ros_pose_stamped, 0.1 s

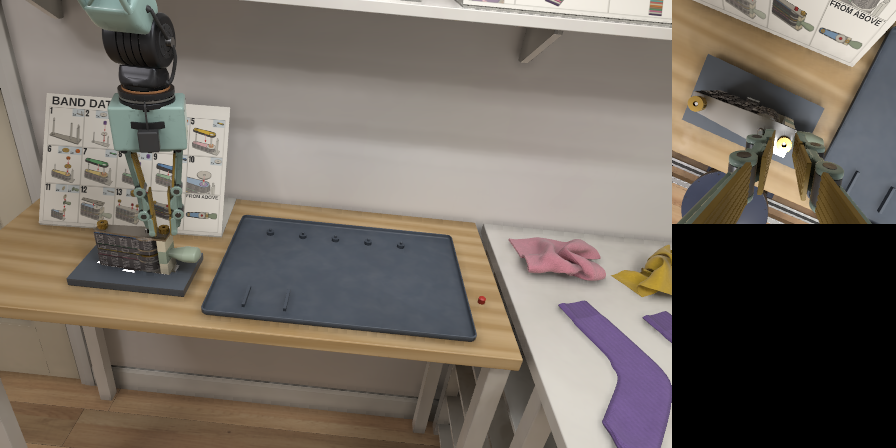R 697 -49 130, 0 0 -100, 29 -96 0, 26. Base. Camera -104 -395 644, 86 1 -52, 6 -100 8
pose: {position: {x: 0.6966, y: -0.0490, z: 0.1301}, orientation: {x: 0.989, y: 0.146, z: 0.001, w: 0.001}}
gripper: {position: 0.0255}
base: {forward: 0.0000, left: 0.0000, turn_left: 0.000}

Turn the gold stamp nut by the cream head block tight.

pose: {position: {x: 0.6976, y: -0.0491, z: 0.1311}, orientation: {x: 0.952, y: 0.307, z: 0.001, w: 0.000}}
gripper: {position: 0.0337}
